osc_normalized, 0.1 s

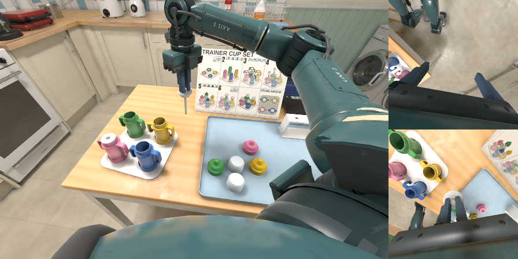R 510 -261 252, -1 0 -100, 22 -98 0, 11. L 262 361 372, 0 0 -100, 0 100 0, 110. Base. Head -32 45. Camera 98 -43 523, 60 -37 -71, -53 -85 0

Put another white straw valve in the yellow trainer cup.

[0.076, 0.145, -0.023, -0.003, 0.000, 0.031, 0.99, 0.000, 0.000, 0.000, 0.000, 0.000, 0.000, -1.00, 0.000, 0.000, 0.000, 0.000, 0.000]
